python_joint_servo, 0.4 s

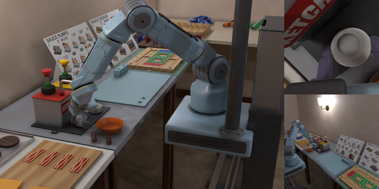R joints -53 49 -22 106 -38 23 93, 537 262 30, 41 -24 -88, -50 -86 0, 54. Torso joints 514. Base. Camera -178 1432 688, 32 -87 -38, -94 -34 -1
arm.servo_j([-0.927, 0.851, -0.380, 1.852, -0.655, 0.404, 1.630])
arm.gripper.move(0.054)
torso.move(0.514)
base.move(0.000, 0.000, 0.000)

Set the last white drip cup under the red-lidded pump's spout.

arm.servo_j([-0.929, 0.859, -0.383, 1.851, -0.653, 0.398, 1.636])
arm.gripper.move(0.052)
